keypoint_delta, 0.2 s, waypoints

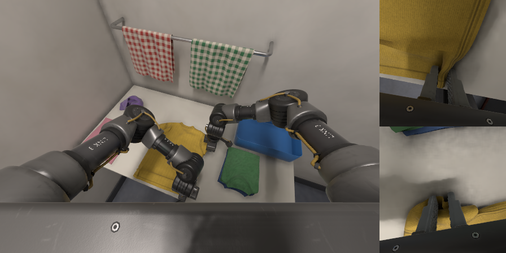R 120 745 353, 0 100 1, -27 1 -96, 18. L -18 744 115, 0 100 0, 94 1 -35, 17. Base. Head 0 56. Camera 759, 0 83 56, 100 0 0

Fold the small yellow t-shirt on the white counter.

R501502503498501494501500502 L497502502496500501505500498 B500500500
